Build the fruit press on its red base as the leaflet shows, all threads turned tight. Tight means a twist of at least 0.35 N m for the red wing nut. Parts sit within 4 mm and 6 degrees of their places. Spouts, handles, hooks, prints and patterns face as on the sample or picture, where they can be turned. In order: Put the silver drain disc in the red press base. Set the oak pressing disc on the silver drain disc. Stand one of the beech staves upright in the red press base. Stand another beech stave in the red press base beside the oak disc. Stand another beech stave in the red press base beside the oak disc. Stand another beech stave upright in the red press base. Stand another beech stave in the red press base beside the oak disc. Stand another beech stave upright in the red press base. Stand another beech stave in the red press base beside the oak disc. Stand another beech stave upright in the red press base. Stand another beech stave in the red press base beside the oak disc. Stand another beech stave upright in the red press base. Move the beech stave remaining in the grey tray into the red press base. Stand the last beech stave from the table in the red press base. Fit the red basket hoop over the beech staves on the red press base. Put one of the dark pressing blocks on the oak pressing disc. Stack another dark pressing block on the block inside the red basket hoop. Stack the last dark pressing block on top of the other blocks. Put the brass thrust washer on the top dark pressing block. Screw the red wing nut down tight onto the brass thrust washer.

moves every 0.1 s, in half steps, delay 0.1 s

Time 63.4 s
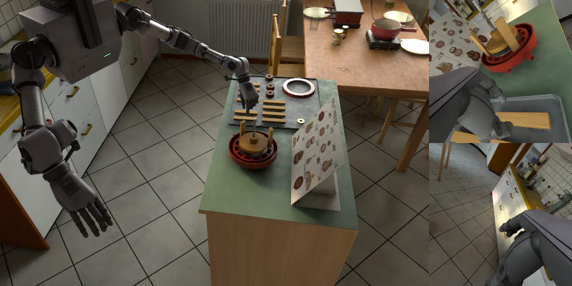C542 R419685389500600500578500438096t515488623i526605624m505606625r484606622l460602603e360691448 L538762603501600499461501592020t515478625i523430626m505456574r489460565l473462559e457692653

L479508525501524489500
L469510544504534477500
L460512553505540466500
L457522549502536458500
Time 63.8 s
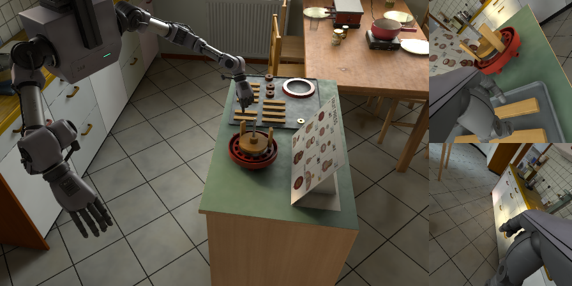C542 R419685389500600500578500438096t515488623i526605624m505606625r484606622l460602603e360691447 L533764609514599500479503598020t515478625i523430626m505456574r489460565l473462559e455687658

L463530543498530453500
L472532530497520460500
L485526519497510469500
L493514508498504483500
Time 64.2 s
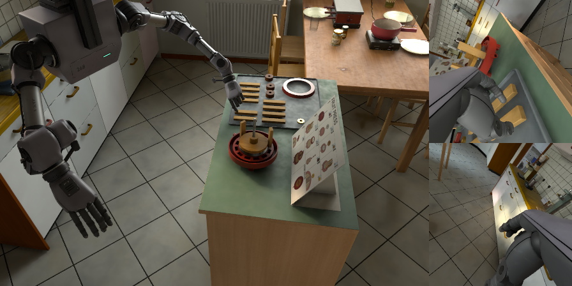C542 R419685389500600500578500438096t515488623i526605624m505606625r484606622l460602603e360691447 L527770617542590494499507600020t515478625i523430626m505456574r489460565l473462559e451676668

L499506502
hold
L500500500
hold
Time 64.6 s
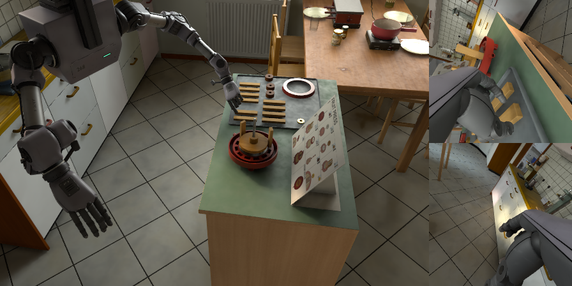C542 R419685389500600500578500438096t515488623i526605624m505606625r484606622l460602603e360691447 L527771617547588493500507600020t515478625i523430626m505456574r489460565l473462559e450677669

hold
L500518500499502502500t500496500i500502500
L500532500t500493500i499506500
L497526496
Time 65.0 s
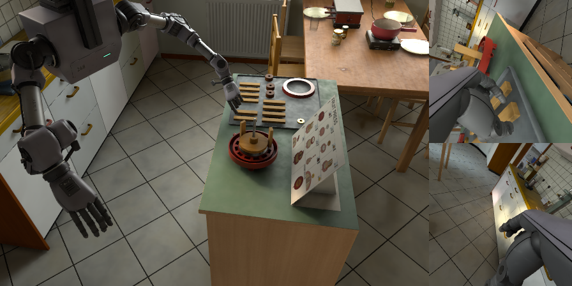C542 R419685389500600500578500438096t515488623i526605624m505606625r484606622l460602603e360691447 L527773617546589493501508600018t515476625i522431626m505456574r489460565l473462559e449679668

L500512500t500493500i499506500
L502508501t500499499i499506499
L500512500t501496499i500505499
Lm500500498r500500499l500500499
